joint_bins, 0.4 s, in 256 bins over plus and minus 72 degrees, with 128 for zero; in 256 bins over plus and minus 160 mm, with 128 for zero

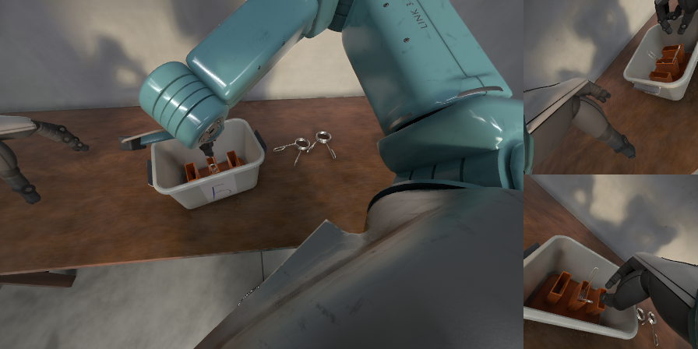R joints 130 29 -109 131 70 -98 134, 473 -144 195, 12 -1 -99, 83 -55 10, 5, tips 15 33 124, 16 61 125, 7 43 74. L joints 94 38 -61 102 77 -79 16, 565 112 236, 0 0 -100, -71 70 0, 96, tips 15 12 123, 21 -106 124, 4 -106 125. Torso joints 198. Base. Head -40 54. Camera 171 -47 491, 44 -38 -81, -65 -76 0

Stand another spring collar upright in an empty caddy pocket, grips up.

132 164 118 126 110 156 75 12 128 128 128 128 128 128 128 128 128 128 128 128 128 128 128 128 255 128 128 128 128 128 128 128 128 128 128 128 128 128 128 128
